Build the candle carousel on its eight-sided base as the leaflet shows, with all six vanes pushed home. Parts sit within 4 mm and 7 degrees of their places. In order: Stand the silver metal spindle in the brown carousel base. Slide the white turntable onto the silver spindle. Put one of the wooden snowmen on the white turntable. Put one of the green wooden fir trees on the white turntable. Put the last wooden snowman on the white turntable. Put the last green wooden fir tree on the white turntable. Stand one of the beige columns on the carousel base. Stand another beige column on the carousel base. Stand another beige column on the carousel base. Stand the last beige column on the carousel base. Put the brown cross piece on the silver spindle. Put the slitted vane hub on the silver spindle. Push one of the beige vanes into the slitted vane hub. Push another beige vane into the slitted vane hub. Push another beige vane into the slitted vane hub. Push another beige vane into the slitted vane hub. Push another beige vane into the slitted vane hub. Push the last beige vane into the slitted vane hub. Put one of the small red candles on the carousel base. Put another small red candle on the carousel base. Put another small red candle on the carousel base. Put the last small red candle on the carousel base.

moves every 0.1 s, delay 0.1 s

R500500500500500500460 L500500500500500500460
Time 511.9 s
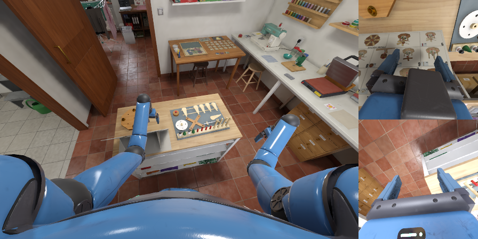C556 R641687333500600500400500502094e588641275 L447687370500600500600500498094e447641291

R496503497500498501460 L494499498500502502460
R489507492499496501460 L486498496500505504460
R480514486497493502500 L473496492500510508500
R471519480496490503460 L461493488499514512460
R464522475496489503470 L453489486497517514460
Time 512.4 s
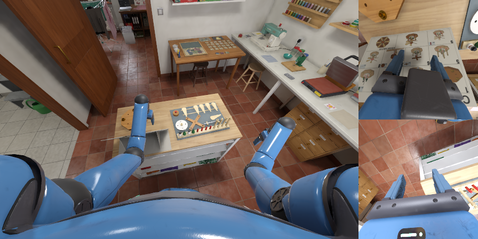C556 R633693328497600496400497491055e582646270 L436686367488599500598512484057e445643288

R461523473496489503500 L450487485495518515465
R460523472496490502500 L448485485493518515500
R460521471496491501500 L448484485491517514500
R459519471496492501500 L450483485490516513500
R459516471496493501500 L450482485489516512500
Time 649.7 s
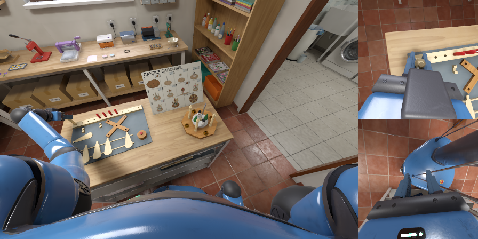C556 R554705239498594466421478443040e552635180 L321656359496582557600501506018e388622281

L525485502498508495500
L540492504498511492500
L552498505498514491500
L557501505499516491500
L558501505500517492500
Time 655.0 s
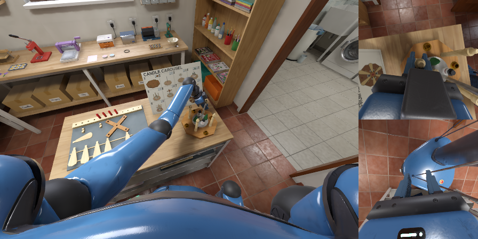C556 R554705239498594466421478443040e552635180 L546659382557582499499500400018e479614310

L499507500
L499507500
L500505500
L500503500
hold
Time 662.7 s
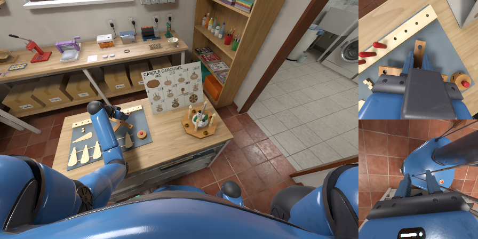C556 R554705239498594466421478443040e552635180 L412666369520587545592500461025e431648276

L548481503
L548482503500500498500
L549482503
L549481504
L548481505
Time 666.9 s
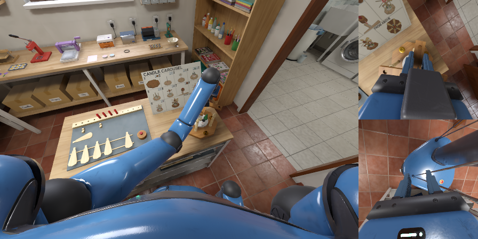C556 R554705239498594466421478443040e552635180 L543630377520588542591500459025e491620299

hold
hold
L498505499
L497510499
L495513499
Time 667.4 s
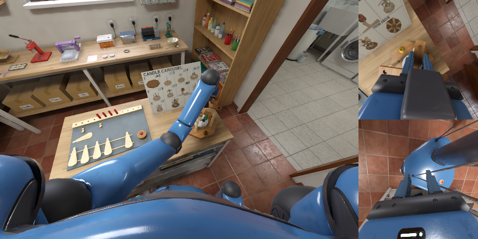C556 R554705239498594466421478443040e552635180 L543633377519589542591500459025e490622298

L494514499
L495515499
L496513499
L498511499
L499509499
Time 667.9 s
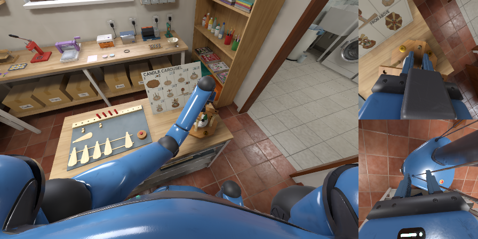C556 R554705239498594466421478443040e552635180 L540640377520588542591500459025e487626295

L500507500
L500507500
L500507499
L500507499
L500505500
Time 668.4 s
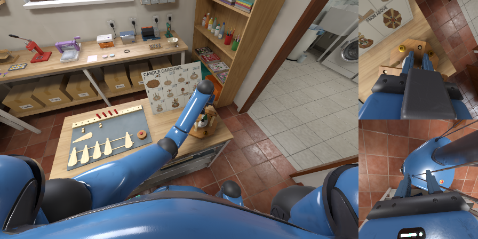C556 R554705239498594466421478443040e552635180 L540644377519589542591500459025e486627294

L500502500
L500501500
hold
hold
L500501500500500500517
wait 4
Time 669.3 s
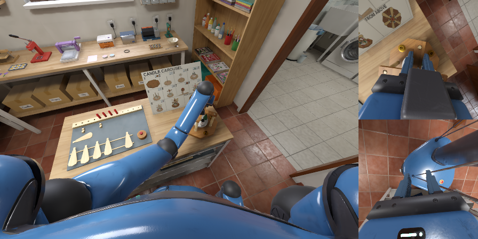C556 R554705239498594466421478443040e552635180 L540645377519589542591500459042e486628294

hold
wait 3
L498490496
L495480490500500499530
L492474485501499493500
L488472481501498488500
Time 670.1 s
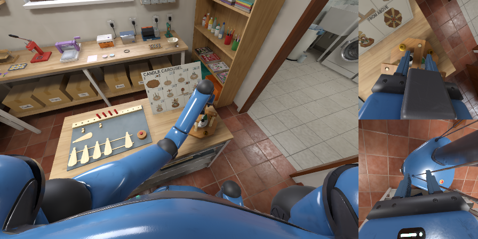C556 R554705239498594466421478443040e552635180 L539639374521588543591498459042e485629293

L475474478501499487500
L463480477501500489500
L455491480502501493500
L450502484502502496500
L448510488502502499500
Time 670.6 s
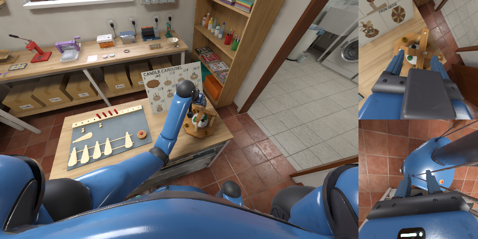C556 R554705239498594466421478443040e552635180 L521629362537581546589482459072e470640286

L448515490503502502500
L448519492503502504500
L449522492502502505500
L450523491502502505500
L450524491502502505500
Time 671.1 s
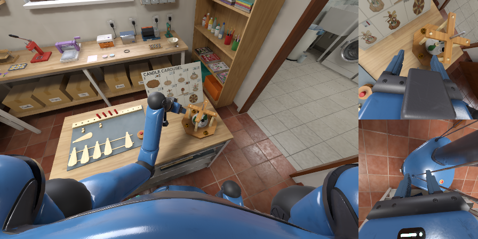C556 R554705239498594466421478443040e552635180 L493639357536580548588488454072e455650274

L451524490502502504500
L452525489501501504500
L453525488501500504500
L454525487501500504500
L454526485501500503500
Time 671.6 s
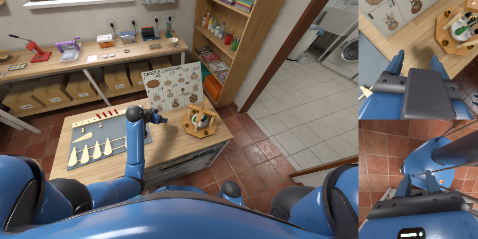C556 R554705239498594466421478443040e552635180 L467652351531581550587496452072e446655257

L455526484501500502500
L457525484501499502500
L461523485
L472517488
L483510492
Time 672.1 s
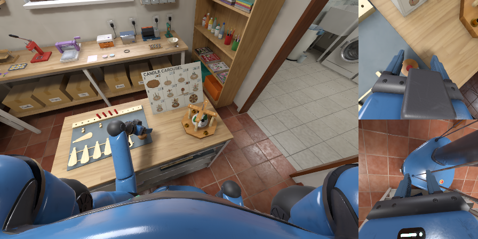C556 R554705239498594466421478443040e552635180 L444665342529581551588499452072e446656244

L491505496
L496502499
hold
hold
hold
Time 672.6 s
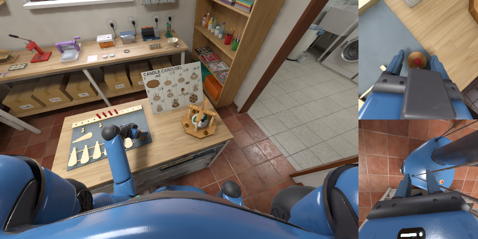C556 R554705239498594466421478443040e552635180 L440668340528581551588500452072e446656243

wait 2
L500505500
L500511499
L500515499500499500500
L500516500
L500513500
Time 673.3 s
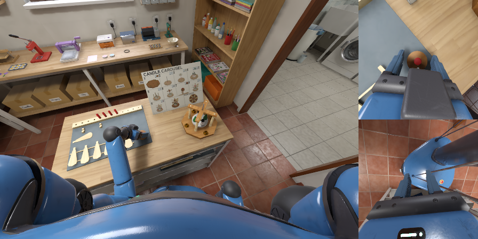C556 R554705239498594466421478443040e552635180 L440673340528581551588500453072e447656240

L500511499
L500506500
L500502500
hold
L500500500500500501460
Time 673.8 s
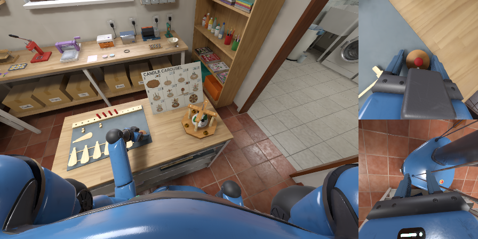C556 R554705239498594466421478443040e552635180 L440677340528581552588500453072e447656239

L500499500501500501460
L500499500500500500460
hold
L500500500500500500460
L500500500500500500490
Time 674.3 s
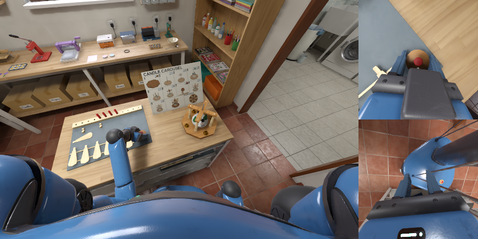C556 R554705239498594466421478443040e552635180 L440676340527581552588500453057e447656239

L500500500500500500490
L500500500500500500490
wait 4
L502492500
L506483501
L517477504500500501500
L530475507
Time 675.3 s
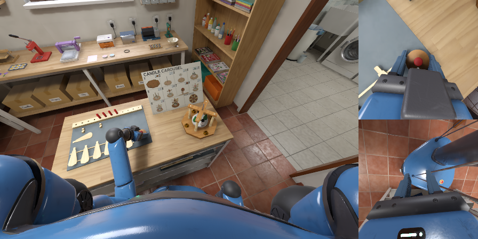C556 R554705239498594466421478443040e552635180 L442672341527581552588501453057e447656241

L539474509500500501500
L544476510
L545477511
L545478511
L546477511501501499500
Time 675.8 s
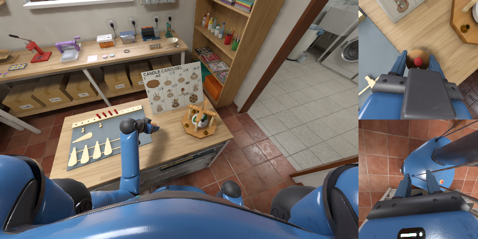C556 R554705239498594466421478443040e552635180 L464659346525582552588502453057e447656251

L545477511
L544476511
L544475512500501499500
L543473513
L542472513
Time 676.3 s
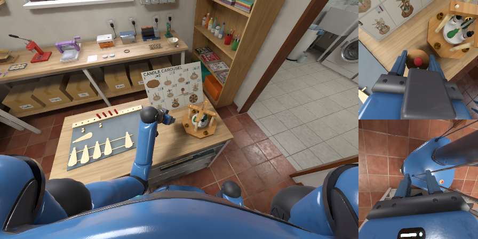C556 R554705239498594466421478443040e552635180 L489645353527581552588502452057e456651268

L541471513500501500500
L541472513
L541473514500501499500
L542474515
L543477516
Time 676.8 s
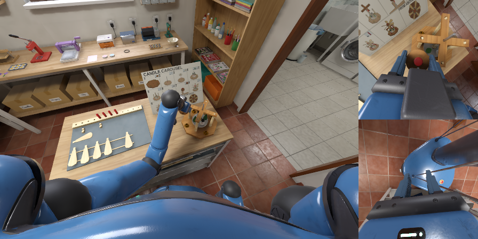C556 R554705239498594466421478443040e552635180 L512630361528581552587501451057e472641285

L544481517
L543487517
L539493516
L529498512
L518501507
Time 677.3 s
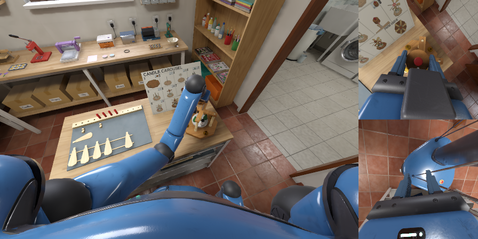C556 R554705239498594466421478443040e552635180 L535623370527581551587501451057e485629293

L508501504
L503500501
L501500500
hold
hold
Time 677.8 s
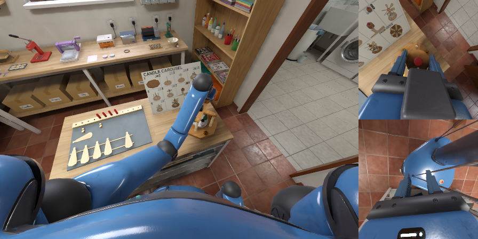C556 R554705239498594466421478443040e552635180 L538623371528581552587501451057e486629293

hold
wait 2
L496499494500501499500
L493500489
L494504490
L497507494499500500500
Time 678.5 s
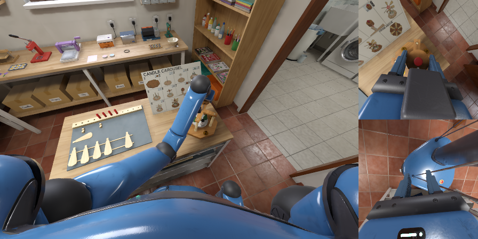C556 R554705239498594466421478443040e552635180 L536624368529580552587500450057e484631291

L499508497
L500507500
L500507500
L500506500
L500506500
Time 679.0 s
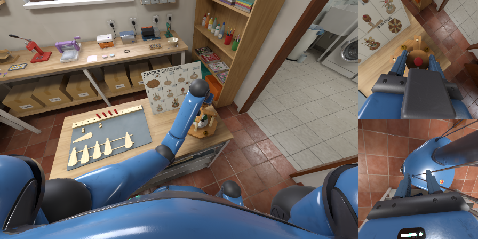C556 R554705239498594466421478443040e552635180 L536628367529581551587500450057e483633289

L500507499
L500507499
L500506500
L500505500
L500503500
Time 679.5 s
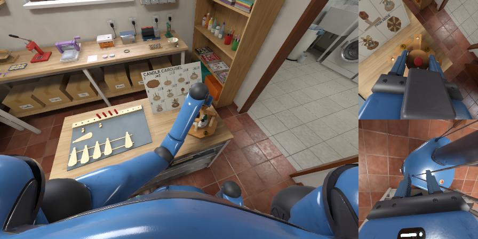C556 R554705239498594466421478443040e552635180 L536632367529581551587500450057e482635288

hold
hold
L500501500500500500515
hold
hold
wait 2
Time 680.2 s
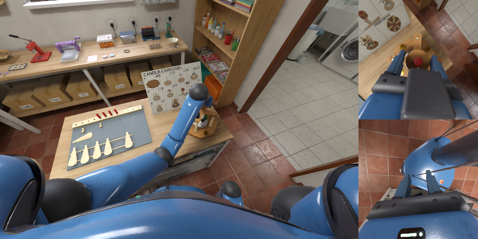C556 R554705239498594466421478443040e552635180 L536632367529581551587500450072e482635288

hold
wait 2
L495487492
L491477485
L494483489
L498494496
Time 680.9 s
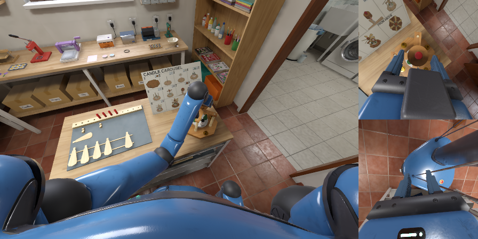C556 R554705239498594466421478443040e552635180 L534626363529581551587500450072e482635288

hold
hold
B499500500
B493504499
B481510497
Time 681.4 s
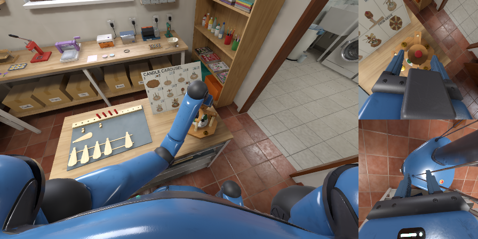C556 R554705238498594466421478443040e551635179 L534626363529581551587500450072e482634287

B468516496
B457520495
B452523494
B451524493
B455522494
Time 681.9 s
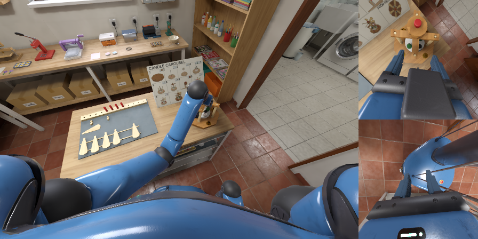C555 R554705239498594466421478443040e552635181 L534625364529581551587500450072e483635289

B462518495
B473513496
B486507498
hold
hold
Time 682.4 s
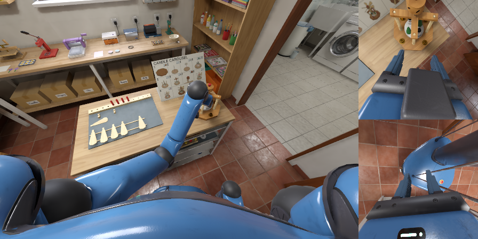C555 R555705239499594466420479443040e552635181 L534625364529581551587500450072e483635289

hold
hold
hold
R499496508502501500496 L491502498500498500476
R499493520504502501500 L482508500499495500500
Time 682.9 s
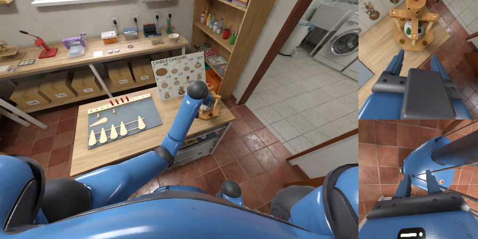C555 R554704242498595468420479444040e552635181 L531627363528581552588500452071e482635288

R499489533507504502500 L471514502498492500500
R499485543510505501500 L462517502498490500500
R499481549513505500500 L455519500497489500500
R499479551514505500500 L452520499497488500500
R500479551514504500500 L451520499497487501500
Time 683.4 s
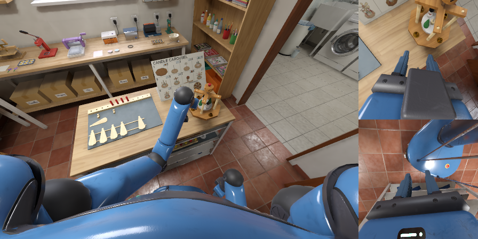C556 R554696263494599487416488447036e551643192 L511636363519583552595498469048e471642283

R501478552514504500500 L451521500497487501500
R501477552514503500500 L452521500497487500500
R501477552514502500500 L452521500497487500500
R501476550514501500500 L451521500497487501500
R501475550513500501500 L451521499497487501500
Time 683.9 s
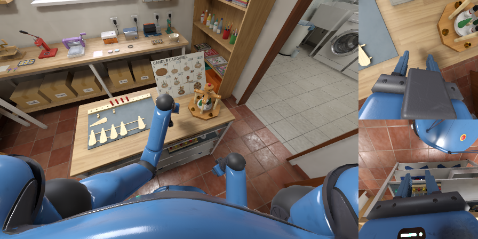C556 R554683292494599513413502450036e552651208 L484647363506586550600497493048e460648276

R501475550512499502500 L452520499498488501500
R501474549512498502500 L452520500498488501500
R501473549511498503500 L452521499497487500500
R501473549510498504500 L452521499497487500500
R500473548509497504500 L452520499497487501500
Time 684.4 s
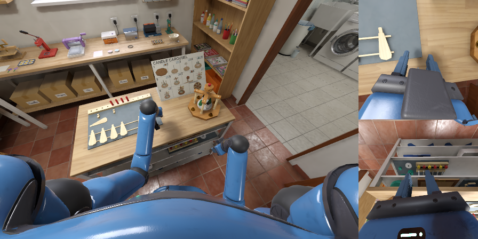C556 R554669319488594533415508448036e554656232 L457659362494589546598497517048e451651270

R500472547509496505500 L452520499497487501500
R500472547508495505500 L454519499498488501500
R500471546508496505500 L459517499498489501500
R500471546507496506500 L470513499498492500500
R500471546506496506500 L480508499499495500500
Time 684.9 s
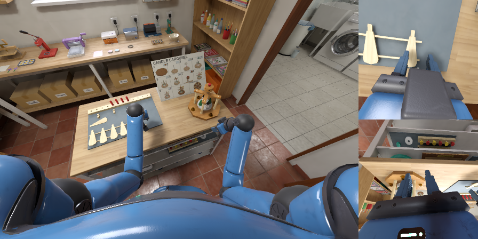C556 R554653345476586545418507443036e558654258 L435669362485591539593499537048e446652267

R499470545505496506500 L490504499
R498470545505496506500 L498501499500499501500
R498470545504496506500
R498470544504496505500
R497470544503496505500
